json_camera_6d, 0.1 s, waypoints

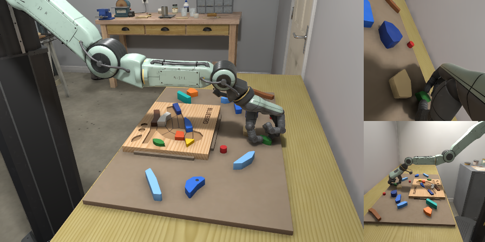R 268 64 898, 17 97 20, 95 -21 24, 10, tips 22 35 128, 24 74 131, 8 52 89, -13 48 80. Base. Camera 509, -4 -88 -47
{"arm": {"position": [0.268, 0.064, 0.898], "rotation": [-0.273, -0.146, 0.951, 0.947, -0.212, 0.240], "gripper": 0.010, "thumb": [0.022, 0.035, 0.128], "index": [0.024, 0.074, 0.131], "middle": [0.008, 0.052, 0.089], "ring": [-0.013, 0.048, 0.080]}, "base": [0.000, 0.000, 0.000]}

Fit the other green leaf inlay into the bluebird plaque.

{"arm": {"position": [0.268, 0.065, 0.898], "rotation": [-0.279, -0.145, 0.949, 0.946, -0.212, 0.245], "gripper": 0.000, "thumb": [0.022, 0.039, 0.127], "index": [0.024, 0.070, 0.128], "middle": [0.008, 0.052, 0.086], "ring": [-0.013, 0.048, 0.076]}, "base": [0.000, 0.000, -0.001]}
